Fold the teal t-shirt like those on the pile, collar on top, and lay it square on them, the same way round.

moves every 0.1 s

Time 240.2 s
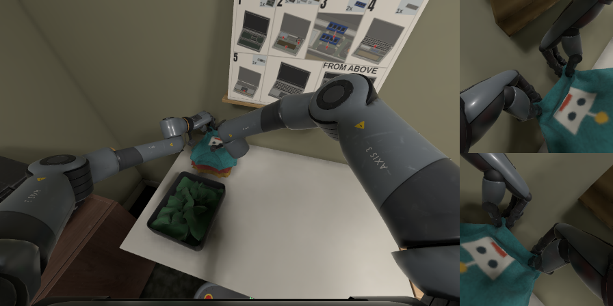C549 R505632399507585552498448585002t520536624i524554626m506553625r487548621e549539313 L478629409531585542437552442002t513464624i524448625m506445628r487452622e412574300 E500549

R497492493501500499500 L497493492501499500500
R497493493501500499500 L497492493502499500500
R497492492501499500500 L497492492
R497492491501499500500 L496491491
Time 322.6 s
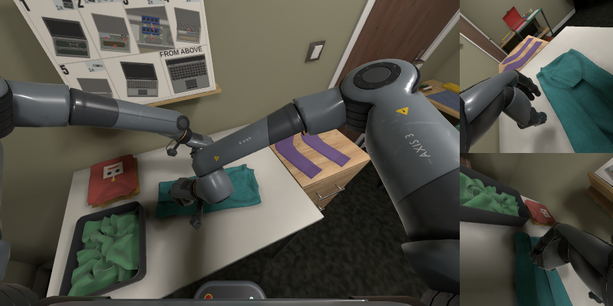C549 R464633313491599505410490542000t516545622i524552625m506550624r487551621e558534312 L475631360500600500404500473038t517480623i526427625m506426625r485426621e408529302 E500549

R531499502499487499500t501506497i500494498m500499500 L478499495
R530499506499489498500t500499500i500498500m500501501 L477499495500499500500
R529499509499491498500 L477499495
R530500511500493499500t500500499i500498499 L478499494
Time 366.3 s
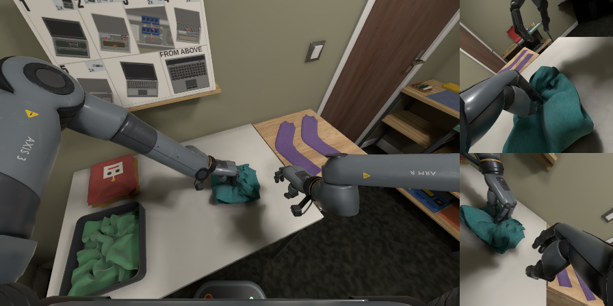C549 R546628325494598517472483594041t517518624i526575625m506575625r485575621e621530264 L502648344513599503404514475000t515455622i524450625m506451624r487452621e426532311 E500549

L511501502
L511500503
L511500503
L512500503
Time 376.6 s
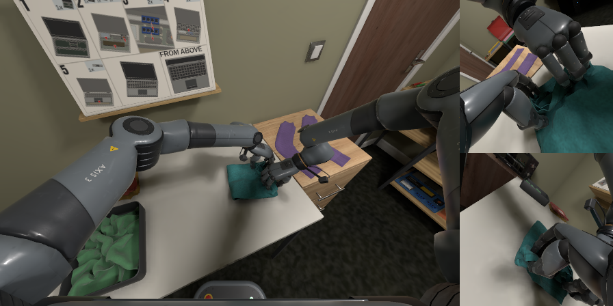C549 R543648337482598498402482488017t517529624i525561625m506563625r486565621e586530304 L535648365500600500401500489048t517488624i526423625m506425625r485424621e453559312 E500549

Rt500504500i499493499m500495500r500496500 Lt500496500i499505500m500506500r500505500
Rt500504500i499494500m500495500r500496500 Lt500495500i499506500m500506500r500505500
Rt500505500i500495500m500495500r500496500 Lt500495500i499506500m500506500r500505500
Rt500505500i499494500m500495500r500495500 Lt500495500i499506500m500506500r500505500
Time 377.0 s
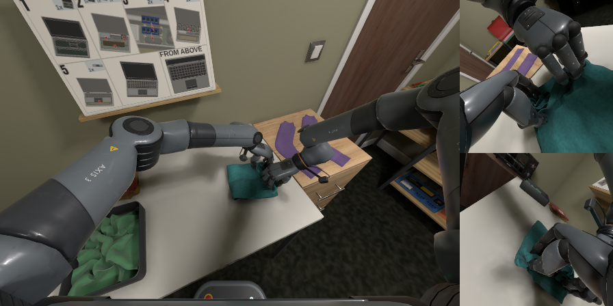C549 R543648337482598498402482488006t517533624i524554625m506557625r486560621e586530304 L535648365500600500401500489035t517483624i526430625m506432625r485430621e453559312 E500549

Rt500505500i499494499m500495500r500495500 Lt500494500i499506500m500506500r500505500
Rt500506500m500494500r500495500 Lt500494500i499506500m500506500r500505500
Rt500507499m500494499r500495500 Lt500493500i499506500m500506500r500505500
Rm500498498r501494500 Lt500493499i499506499m500506499r500505500
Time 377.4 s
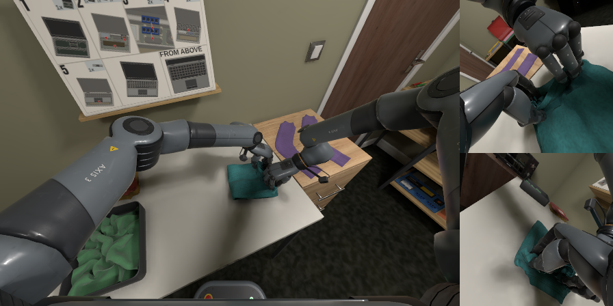C549 R543648337482598498402482488001t517534625i524552625m506552626r487554621e586530304 L535648365500600500401500489022t517477624i525438625m506439625r486436621e453559312 E500549

Rt502522492i499487494m500494496r501494500 Lt500493499i499507499m500507499r500505500
Rt504534485i498479491m500490495 Lt500494500m500506500r500505500
Rt505539480i498475488m500488494 Lt500495500i500504500m500505500r500505500
Lt500495500i500504501m500506500r500505500
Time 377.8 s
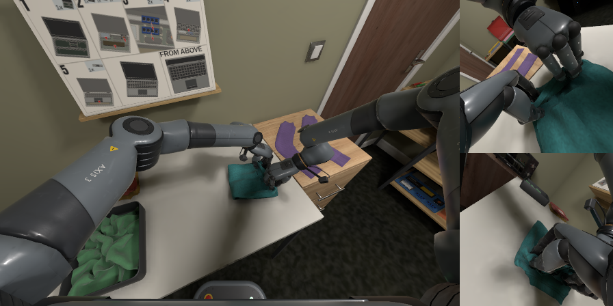C549 R543648337482598498402482488000t516536624i524551625m506552625r487548621e587530304 L535648366500600500401500489009t517470624i524444624m506446625r486442621e453559312 E500549

Lt500493499i500504500m500506499r500505500
Lt500493499i499506499m500506499r500505500
Lt500495500i499507499r500505500
Rm500487493 Lt501486496i499508497m500506497r501506500
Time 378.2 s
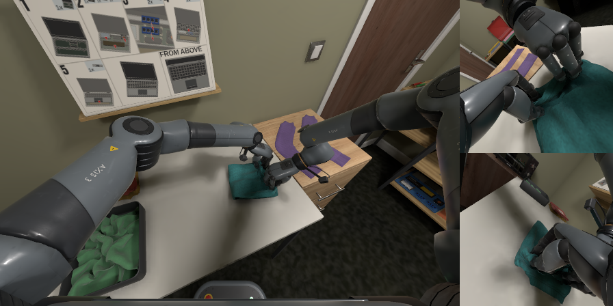C549 R543648337482598498402482488000t515537624i524551625m506552625r487548621e586530304 L535648366500600500401500489005t516469624i524448625m506449626r487448621e453559312 E500549

Lt503472490i499515494m500510495
Lt505460481i498522489m500514492
hold
hold
R499501500 L500500500
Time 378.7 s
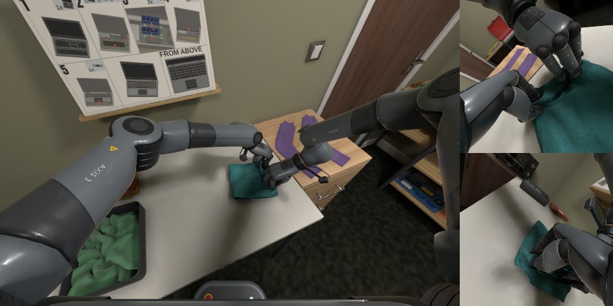C549 R543648337482598498402482488000t515537624i524551625m506552625r487548621e586530304 L535648366500600500401500489001t516466624i524449625m506449626r487453621e453559312 E500549

hold
R499501499 L501500500i498522489
R499500499
R499500500
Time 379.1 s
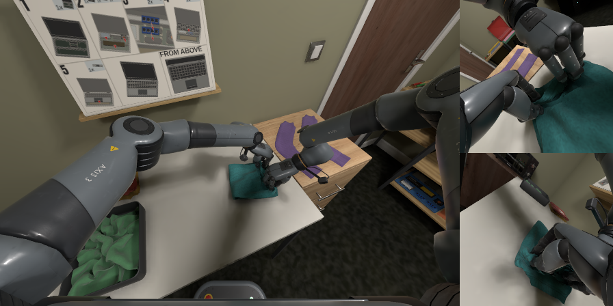C549 R542649337482598498402482488000t515537624i524551625m506552625r487548621e586530304 L535648366500600500401500489001t516466624i524449625m506449626r487453621e453559312 E500549

R499500500
R498501500 L501500500
hold
R499500500
hold
L501500500
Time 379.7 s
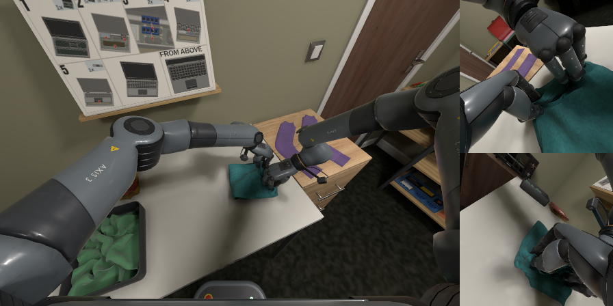C549 R542649337482598498402482488000t515537624i524551625m506552625r487548621e586530304 L535648366500600500401500489001t516466624i524449625m506449626r487453621e453559312 E500549

hold
L501500500
hold
L501500500
hold
hold
hold
L500500500
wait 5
L500499500
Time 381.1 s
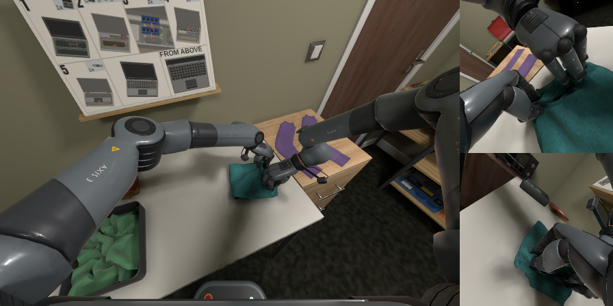C549 R542649337482598498402482488000t515537624i524551625m506552625r487548621e586530304 L536647366500600500401500489001t516466624i524449625m506449626r487453621e454559312 E500549

R498498499 L499497500
R497495498 L498495500
R497492498 L496493500500499500500
R496490498 L495492500
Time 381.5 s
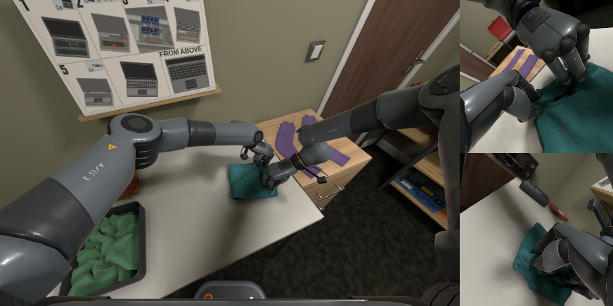C549 R541647337482598498402482488000t515537624i524551625m506552625r487548621e586528303 L535646366500600500401500488001t516466624i524449625m506449626r487453621e452557312 E500549

R495490497 L495490500500499500500
R495489497500499500500 L494490499500498500500
R495488497 L494490499e493486502
R494488496500499500500 L494489500500499500500
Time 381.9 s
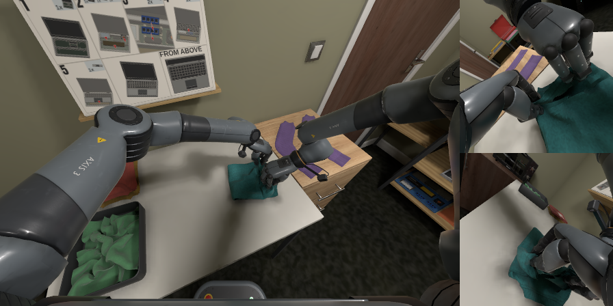C549 R539642335482598498402482488000t515537624i524551625m506552625r487548621e586524302 L533641365500600500401500486001t516466624i524449625m506449626r487453621e449552313 E500549

R494488496 L494488500500499500500
R495488497 L494488500500498500500
R495488497500499500500 L494489499
R494488497 L495490500500499500500
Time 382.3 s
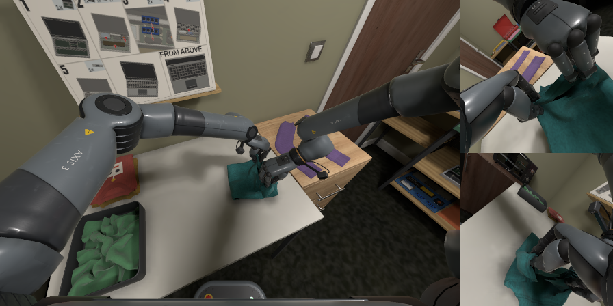C549 R536637334482598498403482486000t515537624i524551625m506552625r487548621e585519301 L530636365500600500401500484001t516466624i524449625m506449626r487453621e445547314 E500549

R495490497499499500500 L495491500499499500500
R496490498 L495491500499499500500
R496492497 L496492500500499500500
R497493498 L497494500
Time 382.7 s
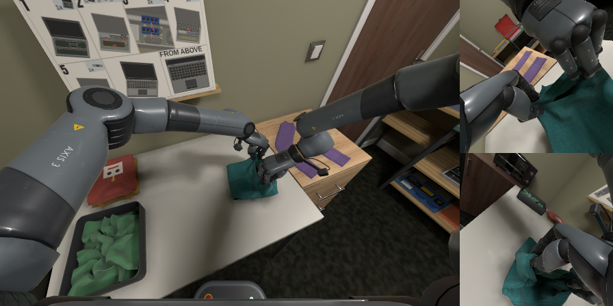C549 R534633333482598497403482486000t515537624i524551625m506552625r487548621e585516300 L528633366500600500402500482001t516466624i524449625m506449626r487453621e443544314 E500549

R498496499 L498496499
hold
hold
R500500500
hold
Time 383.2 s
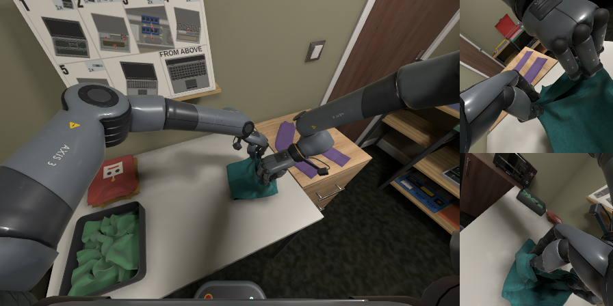C549 R534632333482598497403482486000t515537624i524551625m506552625r487548621e585515299 L528632365500600500402500482001t516466624i524449625m506449626r487453621e442543314 E500549

hold
hold
L500500500
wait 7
L500500500
L502502500
L503505500
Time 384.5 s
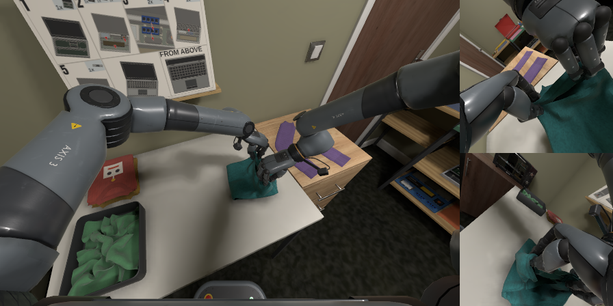C549 R534632333482598497403482486000t515537624i524551625m506552625r487548621e585515300 L528632366500600500402500482001t516466624i524449625m506449626r487453621e442544314 E500549

L505508500500501500500
L506509500500502499500
L506509501e508508500
L506510500501501499500
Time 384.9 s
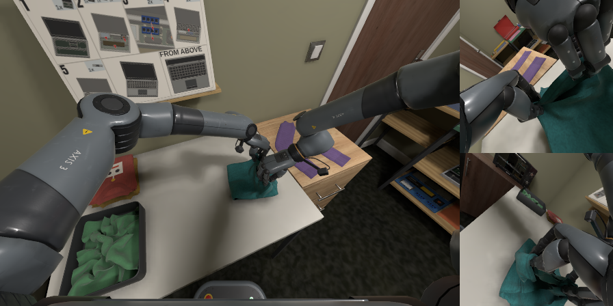C549 R534632333482598497403482486000t515537624i524551625m506552625r487548621e585515299 L530636366501600499401501484001t516466624i524449625m506449626r487453621e445548314 E500549

L506511500501502499500
L506511501
L507511501500501499500
L507510501500502499500
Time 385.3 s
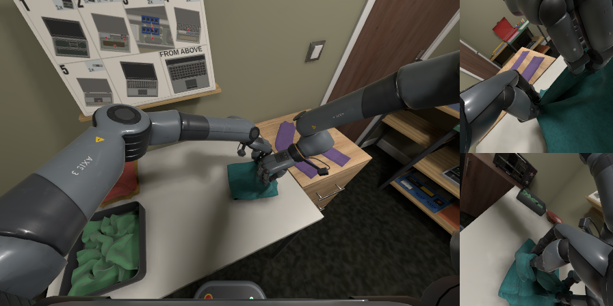C549 R534632333482598497403482486000t515537624i524551625m506552625r487548621e585515300 L533641366502600500401502486001t516466624i524449625m506449626r487453621e448553313 E500549

L506510500
L505509500501501499500
L504508500
L504506501500501500500
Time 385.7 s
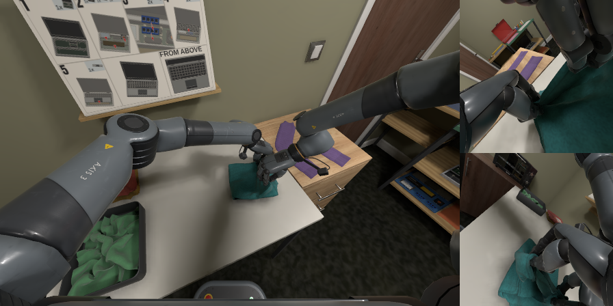C549 R534632333482598497403482486000t515537624i524551625m506552625r487548621e585515299 L535645366503600500401503488001t516466624i524449625m506449626r487453621e451558313 E500549

L502503501500501500500t506462482
hold
L500500500
hold
Li498523489
hold
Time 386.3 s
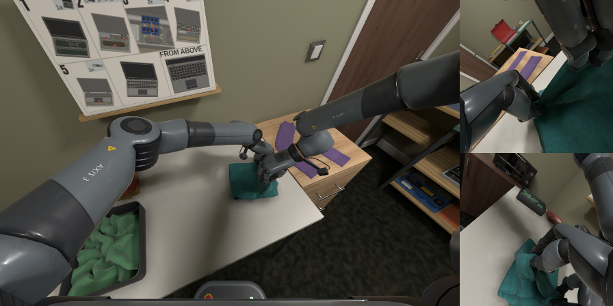C549 R534632333482598497403482486000t515537624i524551625m506552625r487548621e585515300 L536646366503600500401503489001t516466624i524449625m506449626r487453621e452559312 E500549

Lt505465484i498520491m500512493r500498500
L501500500t503483493i500500499m500497498r499491501
L502500501500500499500t501510499i502478501m500474501r498473502
Lt501526500i503468500m500469499r497467500
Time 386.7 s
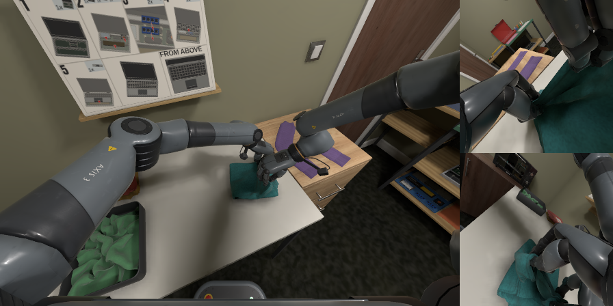C549 R534632333482598497403482486000t515537624i524551625m506552625r487548621e585515300 L536646367504600500401504489006t517465623i524444626m506441626r486442622e452560312 E500549

L502500500t500531500i503473499m500474498
R500499500 L502500500t500519500i502482498
L502500500500500499500t500506499i501493499m500495499r499494499
L502500501i500498500
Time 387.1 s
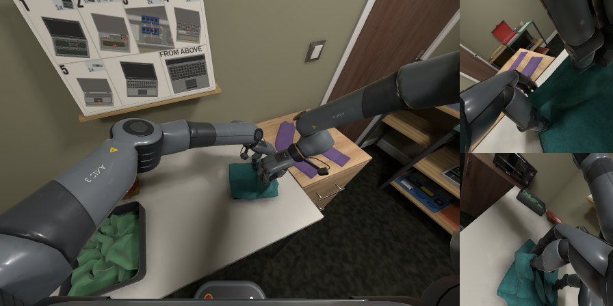C549 R534632333482598497403482486000t515537624i524551625m506552625r487548621e585515299 L537646367504600500401504489060t517492623i527416624m506415624r484417621e453560312 E500549

L502500501500500499500t500499500
R500499500 L502500500
L502500500501500499500
L502499501
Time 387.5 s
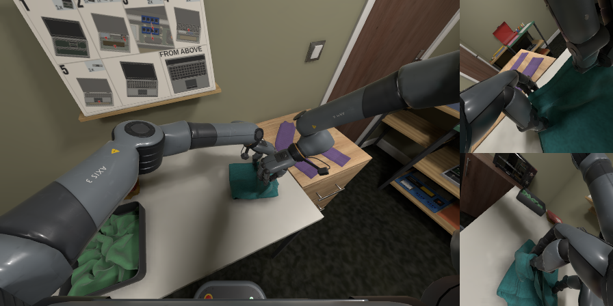C549 R534631333482598497403482486000t515537624i524551625m506552625r487548621e585515299 L538646367506600500401506489060t517492623i527415625m506415624r484415621e453561312 E500549

R500499499 L502499501500500499500
L504499501
R499499500 L504500501
R499499500 L504499501
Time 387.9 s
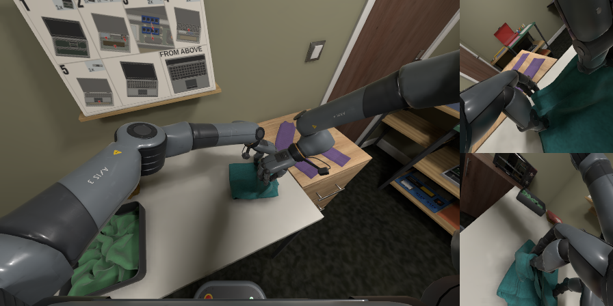C549 R534631333482598497403482486000t515537624i524551625m506552625r487548621e585515299 L540646368507600500401507489060t517492623i527415625m506415624r484415621e455562311 E500549

R499498500 L503498502
L503496502
R499498499 L502496501
R498498499 L501496501
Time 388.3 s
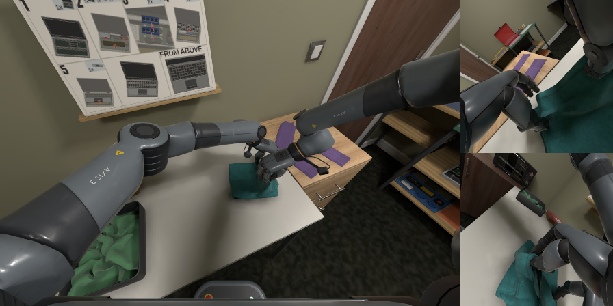C549 R533630333482598497403482486000t515537624i524551625m506552625r487548621e585514299 L541644368507600500401507489060t517491623i527415625m506415624r484415621e456562311 E500549

R498497499 L499494502500499501500
R496495499 L497491502
R494494499501500499500 L495488502500499501500e494487503
R493493499 L493484503e493485504
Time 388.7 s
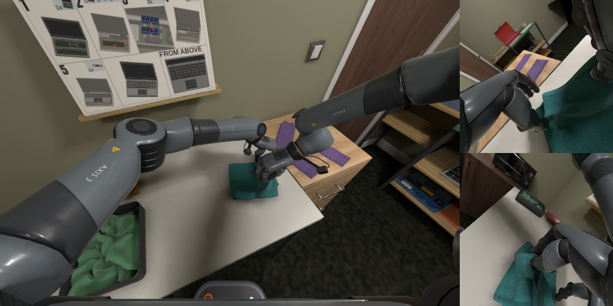C549 R532629332483598498403483486000t515537624i524551625m506552625r487548621e584512298 L540641369506600501401506487060t517491623i527415625m506415624r484415621e454558312 E500549

R492492499500500499500 L491483503500499501500e491485504
R491492499 L490482504e489485503
R490492499500500499500 L491483503
R490491499 L490483503499499501500
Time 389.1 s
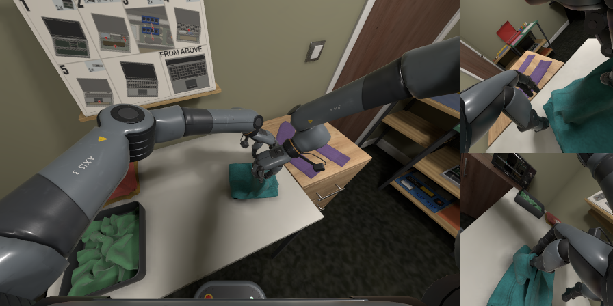C549 R528625332484599498402484486000t515537624i524551625m506552625r487548621e581509298 L536633371505600501401505486060t517491623i527415625m506415624r484415621e450552313 E500549

R490491499 L490485502
R490492498500499499500 L490486501500499501500
R490493498 L491489499
R491493498 L490490499501499501500
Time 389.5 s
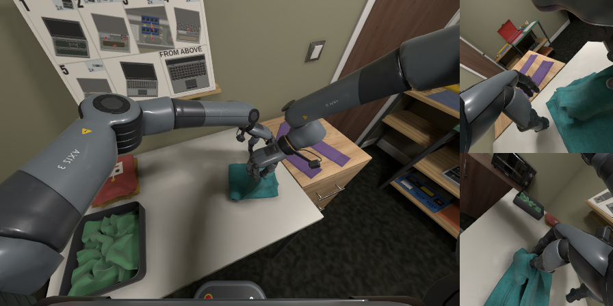C549 R524622332486599497402485485000t515537624i524551625m506552625r487548621e579506298 L532628371503600501401503485060t517491623i527415625m506415624r484415621e445547314 E500549

R491493498 L490491499501499501500
R491493498 L489492499501499501500
R491493498 L488492498501499501500
R491494498 L488492498501499501500e491485499
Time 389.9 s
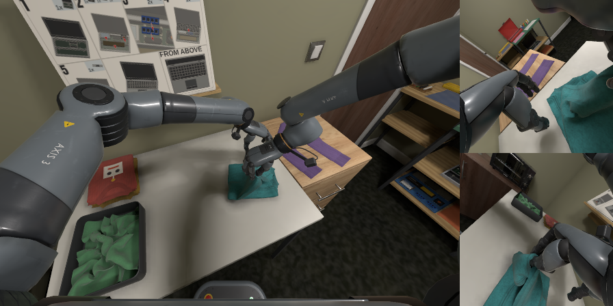C549 R520619331485599497402485485000t515537624i524551625m506552625r487548621e577504297 L527624371502600503401502483060t517491623i527415625m506415624r484415621e440542314 E500549

R491494498 L488493498501499501500
R491494498 L487493498501499501500
R491494498 L487494497501499501500
R491494498 L487494497501499501500
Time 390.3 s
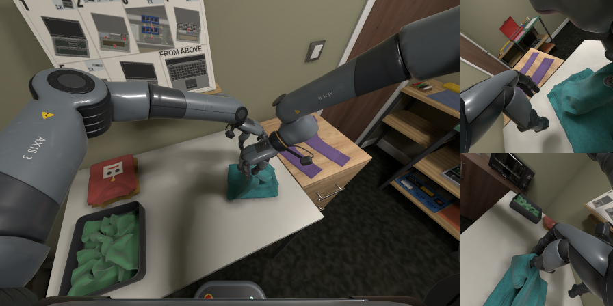C549 R517617330486599497402485485000t515537624i524551625m506552625r487548621e575502296 L522621370501600504402501482060t517491623i527415625m506415624r484415621e436536313 E500549

R491494498 L487495497
R491494498 L487495497501499501500
R491494498 L487496496
R491495498 L487496496501500501500
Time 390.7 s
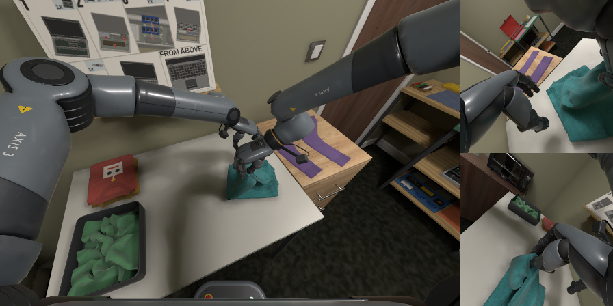C549 R513614330486599497402485485000t515537624i524551625m506552625r487548621e573500296 L517618369499600506402500481060t517491623i527415625m506415624r484415621e431532312 E500549

R492496498 L488498496
hold
L498500500500499500500
L501500500
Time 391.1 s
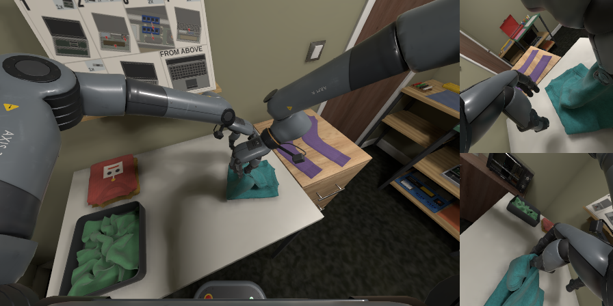C549 R510613329486599498402485485000t515537624i524551625m506552625r487548621e572499296 L513618368499600506402500480060t517491623i527415625m506415624r484415621e428531311 E500549

hold
R500499500
Lt500498500r500501500
R496500500 L497500499t500494500i500505500m500506500r501506500
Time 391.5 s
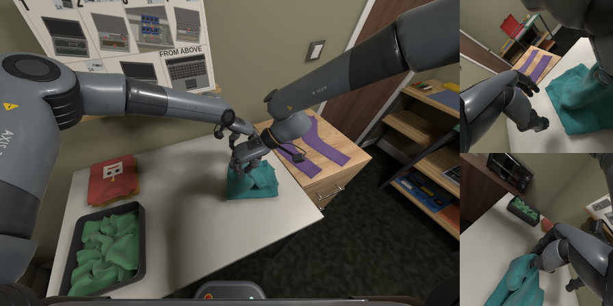C549 R510613329486599497402485485000t515537624i524551625m506552625r487548621e572499296 L513618368499600507402500480060t517491623i527415625m506415624r484415621e428531311 E500549

R491500499 L494500499m500510500r501510500
R488500499 L492500499t500495500i500505500m500505500r500505500e495497498
R485500499 L491500499t500496500i500505500m500505500r500505500e495496498
R484500499 L489500499t500496500i500505500
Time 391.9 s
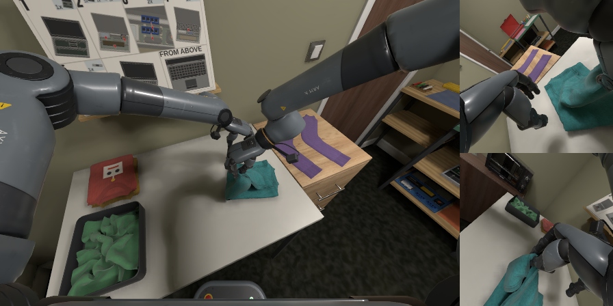C549 R505613329486599497402485485000t515537624i524551625m506552625r487548621e569500297 L510618368499600507402500480047t517485623i526421625m506422624r485422621e426530310 E500549

R484501499501499500500 L488502499t500501500i500501500m500501500
R484501499 L489502498t500492499i500505499m500502499
R483501499500499500500 L488500499t500498500i500501500m500501500
R483501498 L488500499t500494500i500504500m500502500
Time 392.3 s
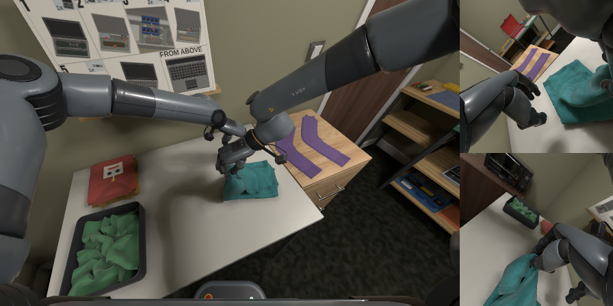C549 R498614329486599498402486484000t515537624i524551625m506552625r487548621e565501298 L505619367499600507402500480038t517480623i526426624m506425624r485425621e422530309 E500549

R482502498 L488501498t500502501i500499501m500500501
R482502498500499500500 L487501497i500499500
R482502498 L486501498500499500500
R482503498 L486501498
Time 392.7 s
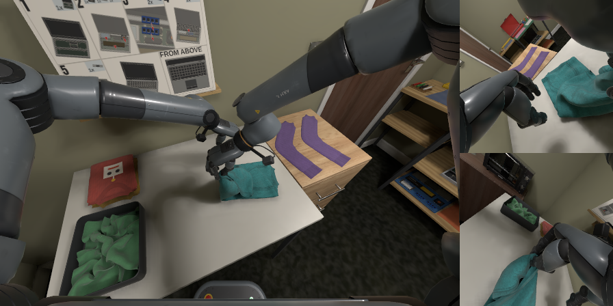C549 R491614328486599497403486483000t515537624i524551625m506552625r487548621e559502300 L499619367499600507402500479040t517481624i526425625m506425625r485425621e418530307 E500549

R482503498500499501500 L486501498e492498496
R482504498 L487501498
R482505498 L486501497
R482507497 L486502496
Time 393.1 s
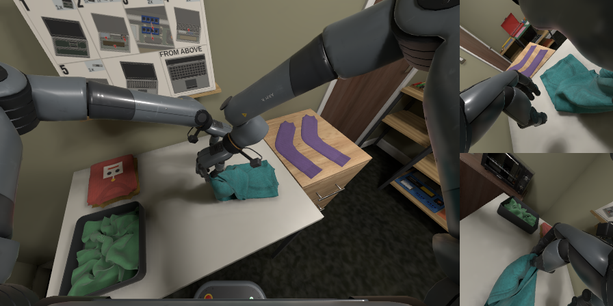C549 R482616327485599497403485482000t515537624i524551625m506552625r487548621e554504302 L493620366499600507402500479040t517481624i526425625m506425625r485425621e413529305 E500549

R482509497500500501500 L485501497
R482512497e486511506 L486501496
R483513498500499501500e482511505 L486501496500499500500
R483514498e483513505 L485502496
